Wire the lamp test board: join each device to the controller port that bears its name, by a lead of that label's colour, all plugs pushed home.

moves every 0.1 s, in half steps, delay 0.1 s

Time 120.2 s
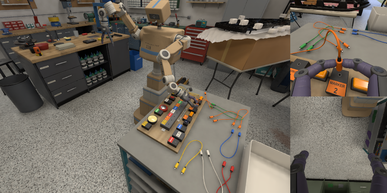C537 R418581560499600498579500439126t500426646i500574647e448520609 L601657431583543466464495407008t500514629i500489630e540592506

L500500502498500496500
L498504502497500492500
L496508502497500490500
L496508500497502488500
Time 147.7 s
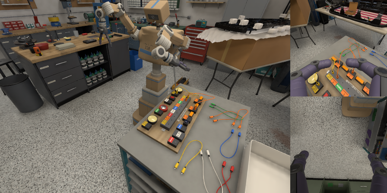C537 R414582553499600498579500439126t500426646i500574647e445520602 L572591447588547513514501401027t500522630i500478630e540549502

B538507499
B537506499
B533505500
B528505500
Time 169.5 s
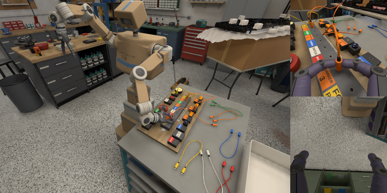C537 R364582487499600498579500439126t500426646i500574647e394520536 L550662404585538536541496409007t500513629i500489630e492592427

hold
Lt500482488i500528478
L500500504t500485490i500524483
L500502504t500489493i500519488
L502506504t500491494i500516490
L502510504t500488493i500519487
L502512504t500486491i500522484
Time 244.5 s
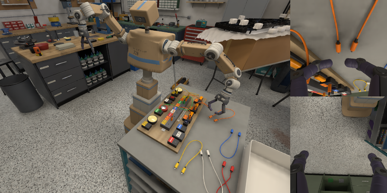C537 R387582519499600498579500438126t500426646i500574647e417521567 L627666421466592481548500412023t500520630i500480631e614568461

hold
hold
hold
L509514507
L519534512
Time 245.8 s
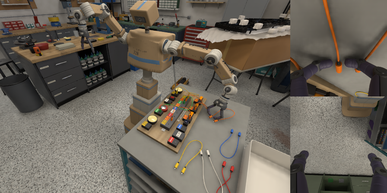C537 R387582519499600498579500438126t500426646i500574647e417521567 L629680422465592481548500412023t500520630i500481630e618579465

L487498495
hold
hold
Li500500501
Lt500496501i500505501
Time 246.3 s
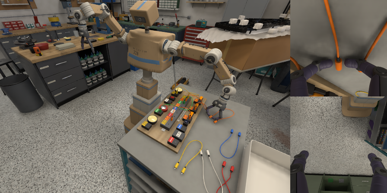C537 R387582519499600498579500438126t500426646i500574647e417521567 L627680420466592481548500412022t500519630i500481630e617577464

hold
Lt500496500i500505500
Lt500497500i500505500
Lt500497500i500505500
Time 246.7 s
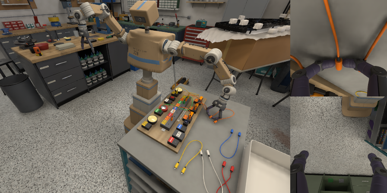C537 R387582519499600498579500438126t500426646i500574647e417521567 L627680420466592481548500412013t500515630i500486630e617577464

Lt500502500i500501500
Lt500493496i500513493
Lt500485490i500523483
L498494504t500480486i500529476
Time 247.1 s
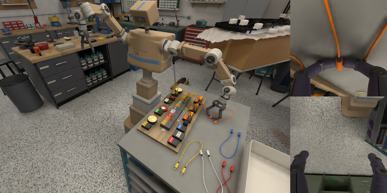C537 R387582519499600498579500438126t500426646i500574647e417521567 L627680420466592481548500412009t500514629i500489630e617577464

L498476504t500483489i500525482
L500454502t500487493i500521487
L500442502t500490495i500516491
L498444504500502500500i500515491
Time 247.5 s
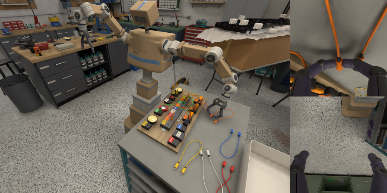C537 R387582519499600498579500438126t500426646i500574647e417521567 L627674420466592481548500413008t500513629i500489630e616574463

L498462504i500516491
hold
hold
hold
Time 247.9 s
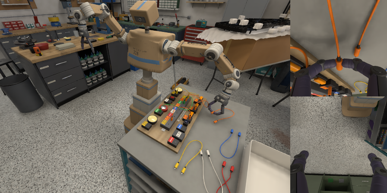C537 R387582519499600498579500438126t500426646i500574647e417521567 L627668420466592481548500412008t500513630i500489630e614568461

L496470502503500492500
L490442505508500481500
L484414506513502469500t500489494i500517490
L479402508518502460500t500487492i500520487
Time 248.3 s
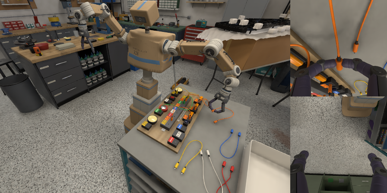C537 R387582519498600498579500438126t500426646i500574647e417521567 L626662421474595485548499412008t500513630i500489630e609561458

L471394509521502454500t500485491i500523484
L461402512525502451500t500483489i500526481
L449416517525502449500t500482487i500528478
L436430523525502449500t500480485i500530475
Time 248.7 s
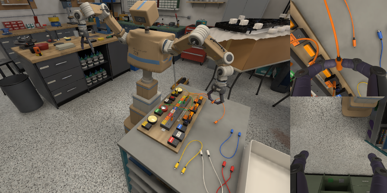C537 R387582519498600498579500438126t500426646i500574647e417520567 L620642423506600499546496411007t500513630i500489631e580542451

L422448528527502449500
L415466531527502449500
L411482533527502449500e336548531
L409494535527502449500e351560541
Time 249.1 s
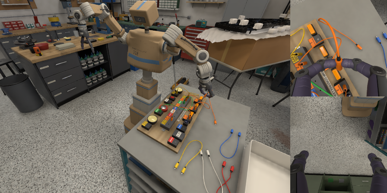C537 R387582519498600498579500438126t500426646i500574647e417520568 L605632428541590515543496410007t500513630i500489630e542541452

L409508535527502451500e376574543
L409520535527500451500e396584543
L413540533527500451500e425596532
L423560530525500453500
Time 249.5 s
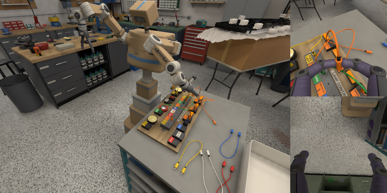C537 R387582519498600498579500438126t500426646i500574647e417520568 L587634435570565530541498409007t500513630i500489630e514555461

L442580522522500460500
L461592516519500468500
L483580510512500483500
L494556505503500494500
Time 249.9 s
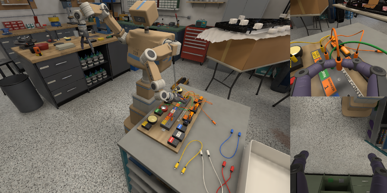C537 R387582519499600498579500438126t500426646i500574647e417520568 L576651439584538537540501408007t500513630i500489630e508577462

L500528504
L500508502t500483488i500527480
Lt500486491i500523485
Lt500490494i500518490
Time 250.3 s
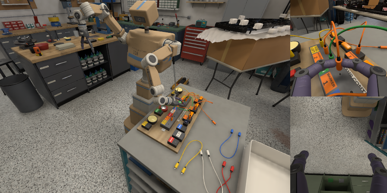C537 R387582519499600498579500438126t500426646i500574647e417520568 L575656440585537538540500409007t500513630i500489631e510584461

Li500516490
hold
L504498502
hold
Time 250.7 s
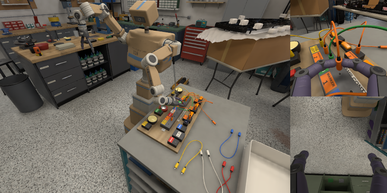C537 R387582519499600498579500438126t500426646i500574647e417520568 L575656440585537538540500408008t500513630i500489631e510584461

hold
hold
hold
hold
